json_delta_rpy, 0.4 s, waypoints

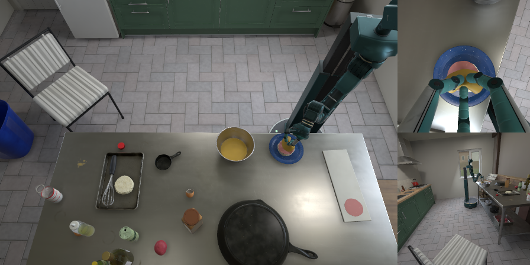R 416 -259 986, 16 -28 -95, -98 4 -18, 11, tips 0 -8 153, 13 7 152, -15 9 152. Base. Camera 1149 -582 2306, -46 -12 -88, -22 98 -2

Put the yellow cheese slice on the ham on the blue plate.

{"arm": {"position": {"x": 0.1, "y": 0.5, "z": -30.6}, "rotation": {"roll": 7.2, "pitch": 4.9, "yaw": 0.3}, "grip": 0.06, "thumb": {"thumb_x": 0.0, "thumb_y": 0.9, "thumb_z": -0.4}, "index": {"index_x": 0.3, "index_y": -0.4, "index_z": 0.2}, "middle": {"middle_x": 1.1, "middle_y": -0.1, "middle_z": -0.1}}, "base": {"forward": 0.1, "left": 0.0, "turn_left": 0.0}}
